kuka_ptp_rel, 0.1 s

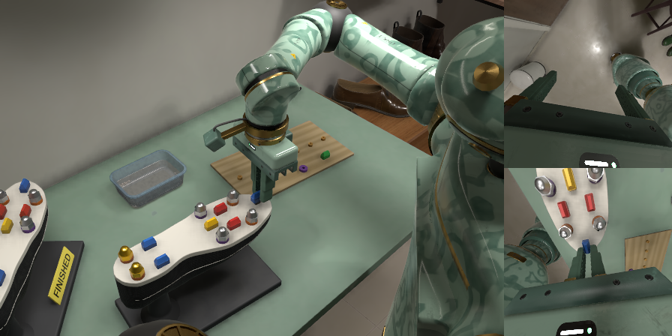R joints 107 44 -84 127 -120 117 -5, 391 -153 190, 0 1 -100, 76 -65 0, 11. L joints 126 13 70 109 24 116 14, 202 580 300, 0 0 -100, 0 -100 0, 110. Torso joints 261. Base. Camera 273 466 787, 16 -74 -66, -97 -23 2

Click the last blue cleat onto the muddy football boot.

R: PTP_REL {A1 -0.35, A2 -0.05, A3 -0.16, A4 0.06, A5 -0.30, A6 -0.26, A7 0.19}
R: GRIP(0.0)
